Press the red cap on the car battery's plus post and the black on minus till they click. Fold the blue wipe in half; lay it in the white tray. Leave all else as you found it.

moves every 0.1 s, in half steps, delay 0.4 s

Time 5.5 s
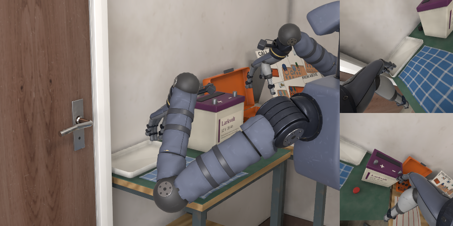C516 R581613720500600500443500582096t515488623i523606624m506606625r490540567l479539560e657606731 L503638653500600500557500418096t515512623i522395624m505394625r487407623l472402605e505650581

Lr500500498l500500492
R499502499t500504501i500493501m500496500 Lt500498501i500502501m500503500r500499496l500499496
R492514494t500512501i500485501m500488500e500496500 Lt500495501i500504501m500502500
R483530485500502500500i501486501m500488500e504488502 Lt500497501i500505501m500503500
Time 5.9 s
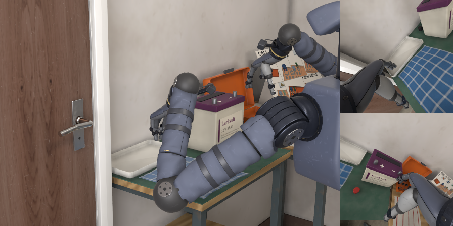C516 R581613720500600500443500582096t515488623i523606624m506606625r490540566l479539559e657606731 L503638653500600500557500418096t515512623i523394624m506394625r490460570l479462566e505650581

R474550478500506500500t500513500i501489500m500488500e497478500 Lt500494502i500503501
R463566469500506500500t500512500i500489500m500488500e487476501 Lt500487502i500505501m500506500r500500497l501500498
R456580465500506500500t500513500i500489500m500488500e475478497 Lt500497500i501502500m500501500r500501500l501500500
R454584464500508500500t500513500i500489500m501488500e460500496 Lt500493501i500504500m500505500r500500499l500500499
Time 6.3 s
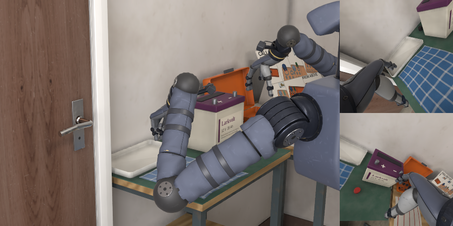C516 R580615720500600500444500583085t515496624i523594626m506598625r490540566l479539559e657606731 L503638653500600500557500418096t515509624i523398625m506396625r490459566l478461560e505650581

R453584465500508500500t500510500i500495500m501494500e448526492 Lt500503499i500500499r500500501l500500501
R454584464499506501500t500503500i500497500m500495500e444540487 Lt500499499i500503499m500505500
R457580466500506503500t500502500m500496500 Li500503500m500505500
R461572468501506501500t500503499i500496499m500497499 Lt500498499i500505500m500505500
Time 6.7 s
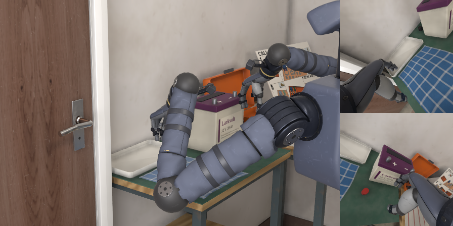C516 R572630713501600500448500585055t515511624i524580626m506583625r490540566l479539559e655601731 L503638653500600500557500418085t515501625i524402626m506400625r490460565l479461559e505649581

R471554475500504500500t500501500i500499500m500499500 Lt500496500i500505500m500505500
R481536483500504500500 Lt500492501i500504500m500504500r500500499l500500499
R490518493 Lt500482500i500508500m500509499r500500497l500500497
Lt500497500i500502500m500502500r499500500l500501500
